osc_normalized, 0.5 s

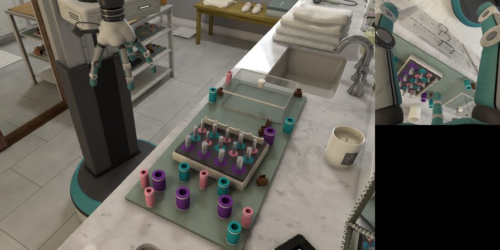R 426 -152 262, 0 0 -100, 0 100 0, 158, tips 0 -90 147, 85 -28 147, 53 73 147, -53 73 147, -85 -28 147. Base. Camera 1110 -539 672, -57 54 -62, 69 73 0

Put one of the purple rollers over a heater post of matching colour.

[0.021, -0.007, -0.009, -0.002, 0.000, 0.000, -1.00, 0.000, 0.000, 0.000, 0.000, 0.000, 0.000, 0.000, 0.000, 0.000, 0.000, 0.000, 0.000, 0.000, 0.000, 0.000, 0.539, -0.156, 0.003]
